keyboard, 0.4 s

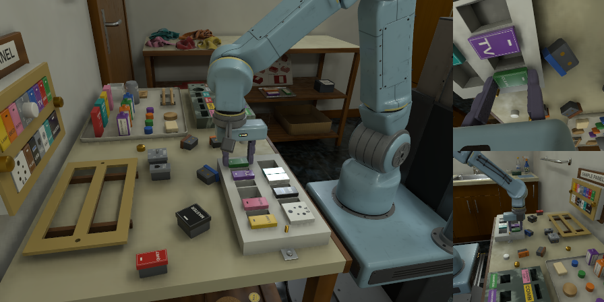R 11 342 578, 0 100 0, -98 0 -18, 43. Camera 388, 1 48 87, 100 -2 0

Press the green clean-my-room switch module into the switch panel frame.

> r3 x10
